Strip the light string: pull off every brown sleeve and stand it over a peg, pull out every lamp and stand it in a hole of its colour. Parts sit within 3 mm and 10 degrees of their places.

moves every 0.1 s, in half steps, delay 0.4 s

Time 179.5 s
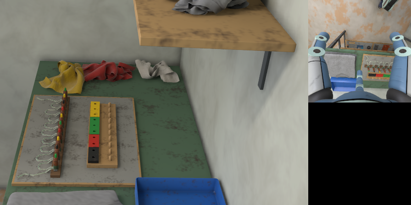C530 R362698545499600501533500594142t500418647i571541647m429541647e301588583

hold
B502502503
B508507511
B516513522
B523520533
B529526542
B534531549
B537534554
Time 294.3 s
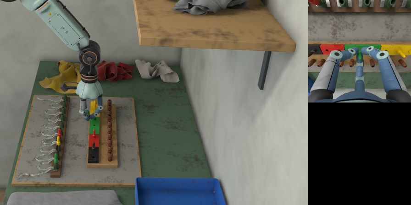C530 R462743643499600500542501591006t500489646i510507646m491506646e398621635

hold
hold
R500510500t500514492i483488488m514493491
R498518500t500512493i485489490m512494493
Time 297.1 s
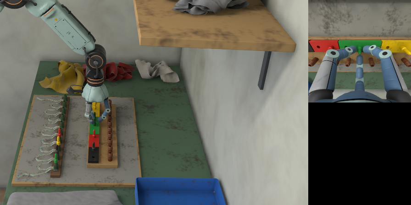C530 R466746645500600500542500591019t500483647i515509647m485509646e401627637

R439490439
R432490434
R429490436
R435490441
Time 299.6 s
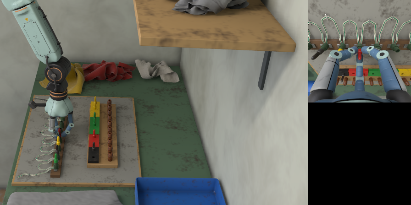C530 R438749618500600500542500591010t500487647i512507647m490506647e391613623

R500482500t500516491i480486486m519489487
R500472500t500518489i477485483m521488484
R500464500t500517490i479486485m519489486
R504464501t500515492i481487487m517490489
R523470498
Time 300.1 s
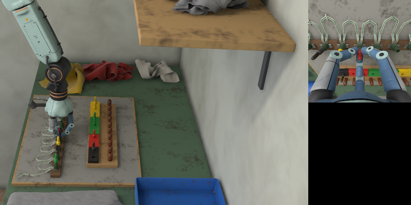C530 R438749618500600500542500591006t500489647i510507647m491505646e391613623

R545486495m517491489
R574502492
R593514489
R597520487
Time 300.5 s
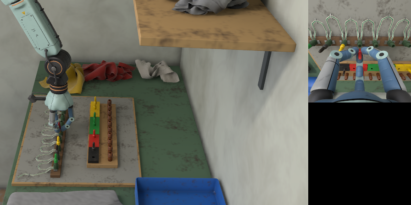C530 R439741618500600500542500591006t500489646i510507647m491505646e387609624

R587520490t500517490i479485484m519489486
R566518493t500519489i476483482m522488485
R543516495t500521487i474482479m524487482
R521510497t500519489i477484482m521489485
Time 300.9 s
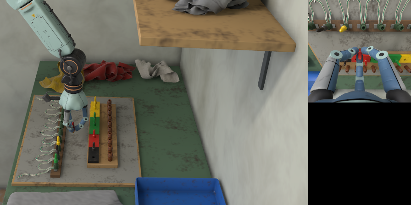C530 R453741617500600500542500591006t500489646i510506647m491505646e394616623

Rt500515491i481486486m516491489
R500500500t500515492
hold
R500502500t500514492i483487488m515492490
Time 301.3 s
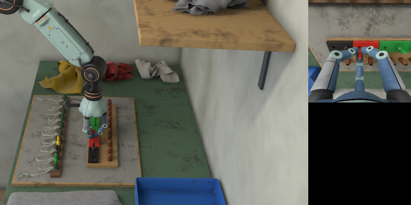C530 R468745615499600500542500591006t500489646i510506647m491505646e402627622

R500510502t500513493i485488489m513493492
R500520502t500511494i486489491m511494493
R500522500t500511495i487490492m510495494
R502520500t500510495i488490492
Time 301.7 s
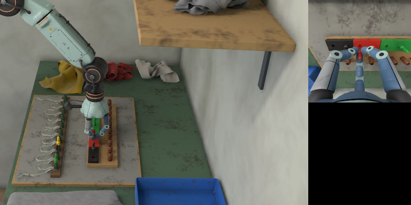C530 R469745615500600500542500591006t500489647i510506647m491505646e402628622

R500516500i489490493m509495495
R500510500t500510495i489491493m509496495
R500504500
R500502500t500509495
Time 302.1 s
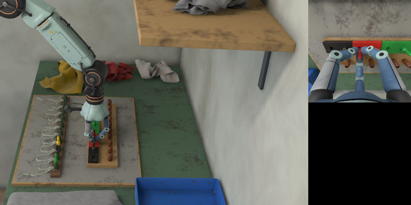C530 R469749615500600500542500591007t500489647i510506647m491505646e403630622

Rm508496496
hold
Ri489492494m507495496
hold
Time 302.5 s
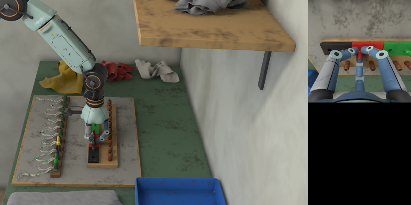C530 R469751615500600500542500591007t500488647i511506647m491505646e404631621

Rt500505498i494495497m504497498
Rt500501500i499499500m501500500
Rt500498500i502501500m498501500
Rt500496500i503502500m497502500
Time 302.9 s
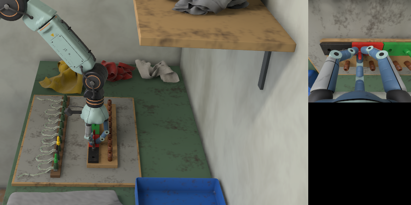C530 R469751615500600500542500591007t500488646i511506647m491506646e404631621

Rt500497499
hold
Ri503501500
hold
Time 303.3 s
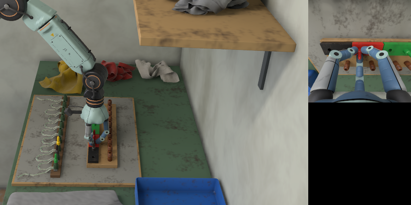C530 R469751615500600500542500591009t500487647i511506647m490506647e404631621

R500492500t500498500i505503500m498501500
R500474500m497501500
R500460500i502502500
R500458500i499500500m498501500
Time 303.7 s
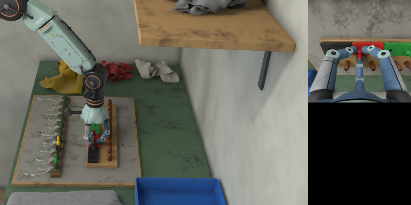C530 R469751615500600500542500591015t500484646i513507647m487508646e404631621

R490464496
R469476491
R446484483
R421486475
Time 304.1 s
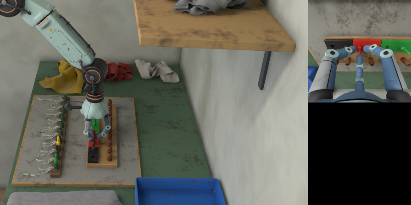C530 R469745615500600500542500591020t500482646i517509647m485508646e402628622

R406486470
R407486473
R425492478
R446502483
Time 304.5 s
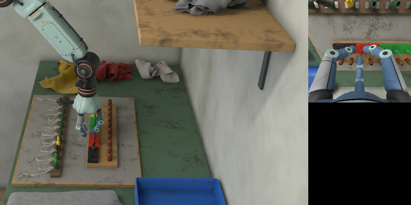C530 R461740612500600500542500591020t500482646i516509647m484509646e397621621

R467506491
R487504496
hold
hold
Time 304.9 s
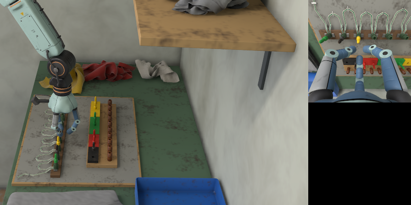C530 R442738607501600500542499591020t500482646i515509647m484509646e387609618

R502512500
R502526502
R502538502
R500542500t500504500i496498500m504498500
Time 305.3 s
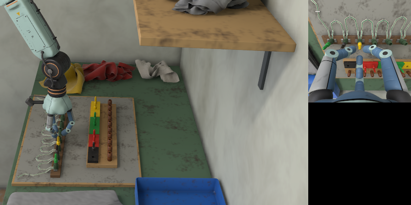C530 R439739606500600500542500591020t500482646i515509647m484509646e386608618

R500534500
R500522500t500504500i496498500m504498500
R500510500t500504500i495497500m504497500
R500504500t500504500m504497500
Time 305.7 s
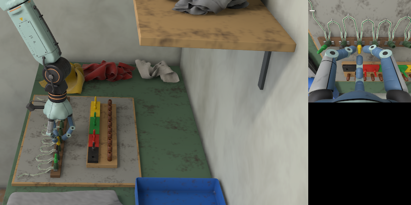C530 R439745606500600500542500591020t500482646i515509647m484509646e389611617

Rt500499500i499500500m504497500
Rt500501500i498499499m501500500
Rt500509496i488493493m511494494
R500500500t500517491i479488486m519489486
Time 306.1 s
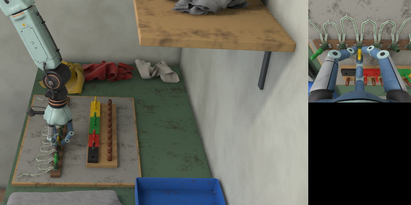C530 R439749606500600500542500591010t500487647i511506647m489506647e392614617

R500496500
R500492500i481488487
R500482500t500517491i479487485m520489486
R500470500t500519489i477485482m522487483
R498462500t500517490i478486484m520489485
R500464502t500515492i481487487m517490488
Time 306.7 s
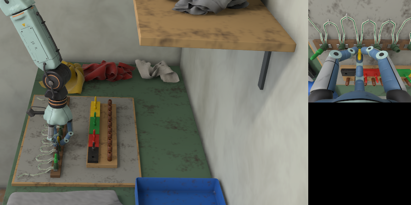C530 R439749606500600500542500591006t500488646i509506647m491505646e392614617

R509472520t500514492i482487487m516491489
R520484542
R530496568
R536504587
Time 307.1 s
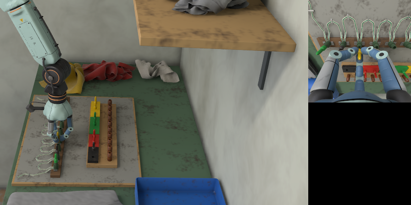C530 R439744606500600500542500591006t500488646i509506646m492505646e389611617

R541504594
R541504594
R541504596t500515492
R539504594t500516491i481487486m517490488
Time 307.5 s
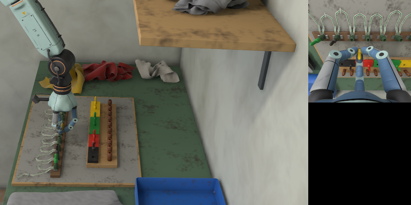C530 R443739615500600500542500591006t500488646i510506646m492505646e388610622

R541504594t500515492i482487487m516490489
R540504592
R538504589
R534506578
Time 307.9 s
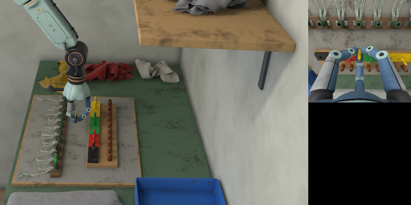C530 R452740635500600500542501591006t500488646i510506646m492505646e393614632

R527518559
R516528537
R507520519m516491489
hold
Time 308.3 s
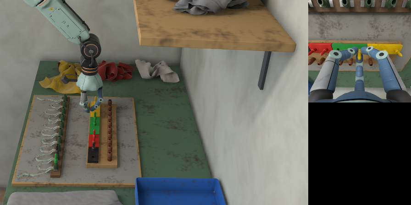C530 R461741656500600499542501591006t500488646i510506646m491505646e397621642

R500500500i482486487
hold
R500502500t500514493i484487489m515491491
R500510500t500512493i486488490m512493492
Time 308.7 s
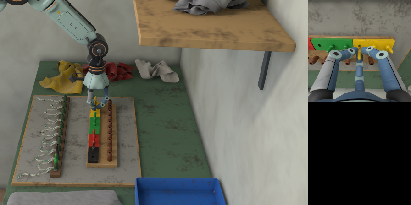C530 R465746665500600500542501591006t500488646i510506646m491505646e400628647

R498518498t500511494i487489491m511494493
R500520498t500510495i488490492m510494494
R500518500i489491493m509495495
R500516500t500510495i490491493m508495495
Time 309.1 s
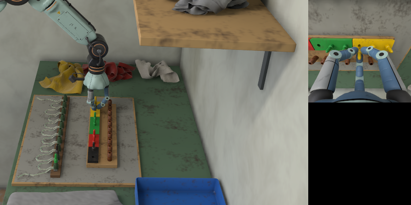C530 R465746665500600500542500591006t500488646i510505647m492505646e400628647

R500512500i490491494
Rm508495496
Rt500509496i491492494
Rm507496496
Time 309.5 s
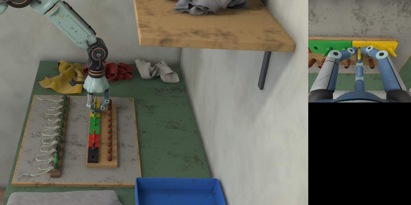C530 R465750665500600500542500591007t500487646i510505647m491505646e401630648

hold
Rt500507497i493494496m505497497
Rt500502499i498498499m502499499
Rt500499500i501501500m499500500
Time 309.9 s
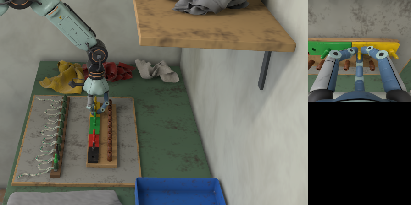C530 R465751665500600500542500591007t500487646i510505647m491505646e402631648

Rt500497500i503502500m497502500
Rt500497500
Ri502501500
Rt500500499
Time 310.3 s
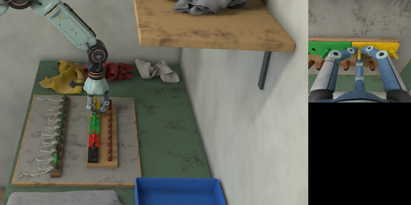C530 R465751665500600500542500591008t500487647i511505647m490505646e402631648

Rt500501500
R500498500t500499500i503502500m497502500
R500482500t500498500
R500466500
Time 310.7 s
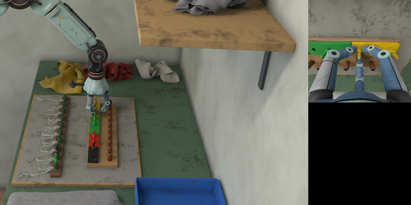C530 R465751665500600500542500591014t500484647i513507647m488507646e402631648

R498458500
R499458496
R493472479
R487484457
R477492431
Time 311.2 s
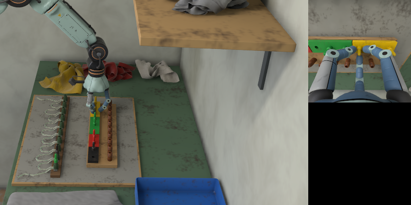C530 R465747665500600500542500591019t500483646i515509647m485508646e401629647

R470494412
R467494403
R467496403
R467496401
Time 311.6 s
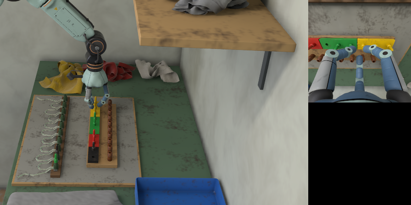C530 R463741660500600500542500591020t500482646i516509647m485509646e398623644

R467496401
R467496403
R467494403
R467494405
